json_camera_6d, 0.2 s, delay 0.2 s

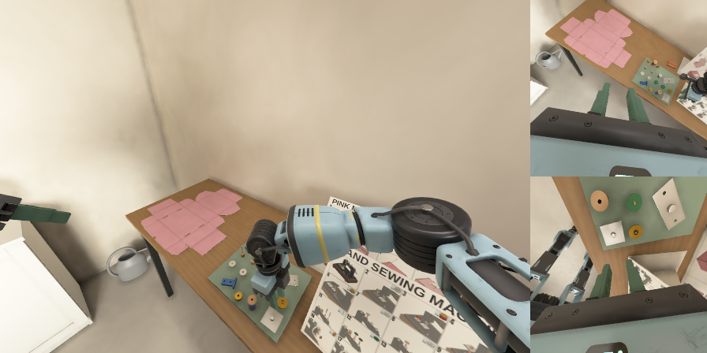R 35 342 496, 19 92 34, 57 -38 73, 27. L -400 73 332, 18 35 92, 97 11 -23, 30. Base. Camera 1462, 0 -89 -45
{"right": {"position": [0.035, 0.342, 0.496], "rotation": [-0.804, -0.055, 0.592, 0.565, -0.381, 0.732], "gripper": 0.027}, "left": {"position": [-0.400, 0.073, 0.332], "rotation": [0.186, -0.929, 0.320, 0.966, 0.113, -0.231], "gripper": 0.030}, "base": [0.000, 0.000, 0.000]}

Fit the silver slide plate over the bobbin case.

{"right": {"position": [0.026, 0.408, 0.532], "rotation": [-0.812, -0.057, 0.580, 0.555, -0.379, 0.740], "gripper": 0.027}, "left": {"position": [-0.400, 0.073, 0.332], "rotation": [0.185, -0.929, 0.319, 0.966, 0.113, -0.232], "gripper": 0.030}, "base": [0.000, 0.000, 0.000]}
